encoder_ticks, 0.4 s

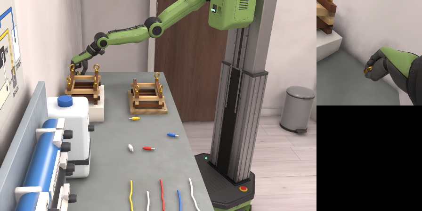R joints 48 12 36 -42 11, 733 -321 62, 9 -5 -99, 95 -29 10, 6, tips 15 35 124, 23 57 125, 7 54 126, -10 42 56. Torso joints 817. Base. Camera 1332 1433 784, -48 -76 -43, -86 51 5
2596,2189,2456,1566,2171,6,15,35,124,23,57,125,7,54,126,-10,42,56,817,0,0,2048

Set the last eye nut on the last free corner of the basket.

2603,2188,2433,1582,2170,0,16,45,121,22,50,123,6,49,123,-10,42,56,860,0,0,2048
